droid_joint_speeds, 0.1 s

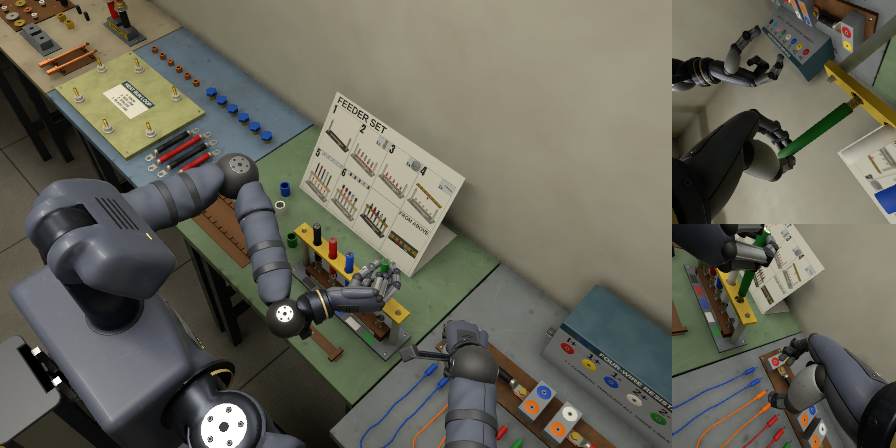R joints 96 82 -103 116 88 -46 -1, 481 -321 1001, 0 0 -100, 82 57 0, 50, tips 15 14 124, 24 79 125, 7 79 125, -10 40 66, -21 39 59. L joints 81 -1 -110 112 -17 -94 10, 497 -127 1085, 96 26 8, -26 97 3, 12, tips 16 -33 124, 23 -60 125, 6 -59 125, -10 -43 56, -22 -42 51. Torso joints 729. Base. Camera 11 -491 2027, 42 43 -80, 72 -69 0

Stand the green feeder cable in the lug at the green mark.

[0.00, 0.00, 0.00, 0.00, 0.00, 0.00, 0.00, 0.48, 0.000, 0.000, 0.000, 0.000, 0.000, 0.000, 0.000, 0.000, 0.000, 0.000, 0.000, 0.000, 0.000, 0.000, 0.000, -0.07, -0.02, -0.07, -0.07, -0.08, 0.01, 0.05, 1.00, 0.000, 0.000, 0.000, 0.000, 0.000, 0.000, 0.000, 0.000, 0.000, 0.000, 0.000, 0.000, 0.000, 0.000, 0.000, 0.000, 0.000, 0.000, 0.00]
